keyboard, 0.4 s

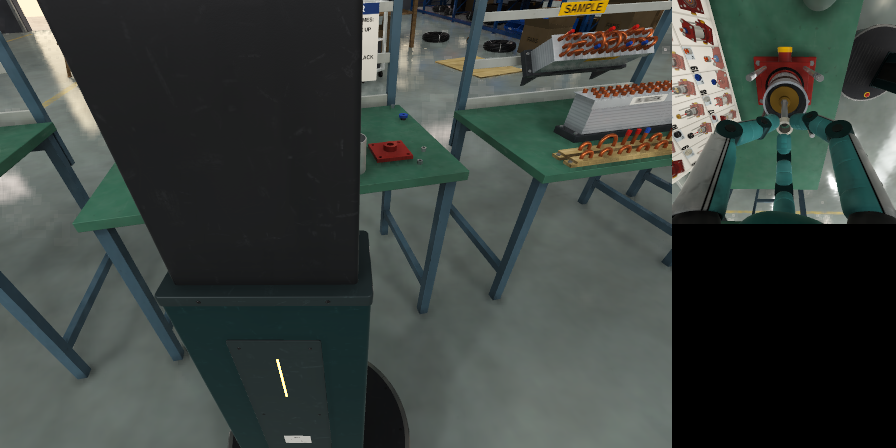R -203 292 1036, 0 100 1, -32 1 -95, 16, tips 0 -15 152, 14 8 152, -14 8 152. Base. Camera 1328, -2 62 79, 100 3 0

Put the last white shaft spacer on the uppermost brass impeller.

> f45 x15
